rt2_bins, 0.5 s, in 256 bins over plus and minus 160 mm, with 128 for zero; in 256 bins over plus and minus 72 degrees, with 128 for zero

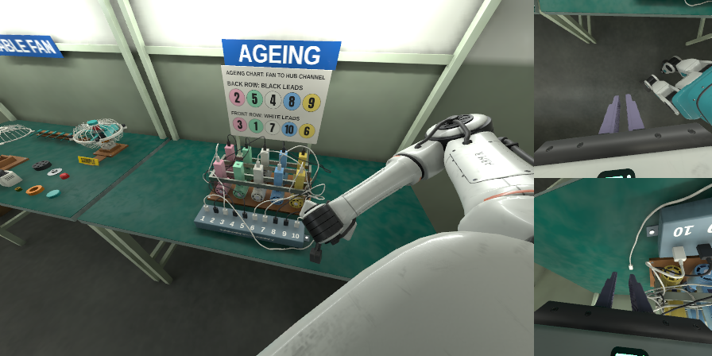R 333 -405 82, 30 -64 -71, 91 42 -1, 28. L 330 292 341, 0 0 -100, -56 -83 0, 14. Base. Head -31 42. Camera 142 -43 565, 63 -39 -67, -52 -85 0

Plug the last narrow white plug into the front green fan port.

0 130 126 123 129 129 131 200 128 128 128 128 128 128 226 128 128 128 128 128
